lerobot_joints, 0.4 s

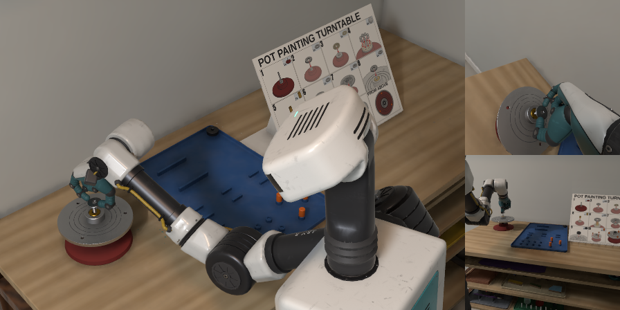R joints 55 -6 70 -4 -81 -1, 696 -177 849, -1 0 -100, 100 6 -1, 14, tips 17 26 107, 18 66 108, 6 45 64, -10 41 57, -22 41 52. Torso joints 245. Base. Camera -233 656 1930, 45 -65 -62, -82 -57 0
{"j1.pos": 54.9, "j2.pos": -5.7, "j3.pos": 70.3, "j4.pos": -3.7, "j5.pos": -81.3, "j6.pos": -1.2, "grip.pos": 14, "thumb_x.pos": 17.2, "thumb_y.pos": 26.2, "thumb_z.pos": 107.1, "index_x.pos": 17.7, "index_y.pos": 65.6, "index_z.pos": 108.4, "middle_x.pos": 6.2, "middle_y.pos": 44.5, "middle_z.pos": 64.2, "ring_x.pos": -10.4, "ring_y.pos": 41.3, "ring_z.pos": 57.4, "little_x.pos": -21.8, "little_y.pos": 41.4, "little_z.pos": 52.0, "t1.pos": 245.0, "forward.pos": 0.0, "left.pos": 0.0, "turn_left.pos": 0.0}

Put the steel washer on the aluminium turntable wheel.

{"j1.pos": 55.0, "j2.pos": -6.0, "j3.pos": 69.8, "j4.pos": -3.9, "j5.pos": -80.7, "j6.pos": -1.0, "grip.pos": 0, "thumb_x.pos": 17.1, "thumb_y.pos": 29.1, "thumb_z.pos": 105.4, "index_x.pos": 17.6, "index_y.pos": 61.2, "index_z.pos": 106.1, "middle_x.pos": 6.2, "middle_y.pos": 44.1, "middle_z.pos": 64.4, "ring_x.pos": -10.6, "ring_y.pos": 41.5, "ring_z.pos": 57.3, "little_x.pos": -21.3, "little_y.pos": 41.0, "little_z.pos": 52.1, "t1.pos": 245.0, "forward.pos": 0.0, "left.pos": -0.1, "turn_left.pos": 0.0}
